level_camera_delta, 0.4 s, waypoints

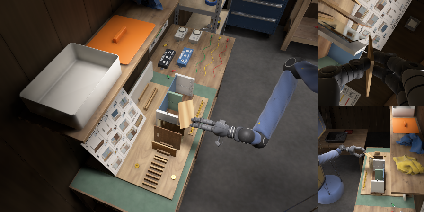R 181 1072 706, -89 21 41, -35 -88 -31, 0, tips 0 -11 176, 15 11 177, -15 11 178. Base. Camera 1332, -1 79 61, 100 1 0

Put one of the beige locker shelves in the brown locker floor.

R526514534493517523500t500524487i500481490m500480490
